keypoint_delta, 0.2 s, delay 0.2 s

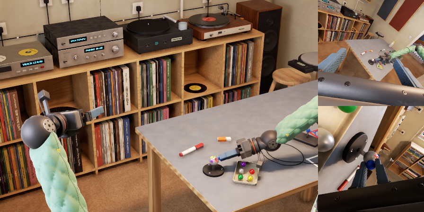R 248 1120 1724, -94 34 -6, -20 -69 -70, 20. L -232 674 1286, 41 20 89, 89 -29 -34, 110. Camera 1185, -1 45 89, 100 1 0

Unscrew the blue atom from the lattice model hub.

R501501499507517491493480510 L501500500500499500500499500
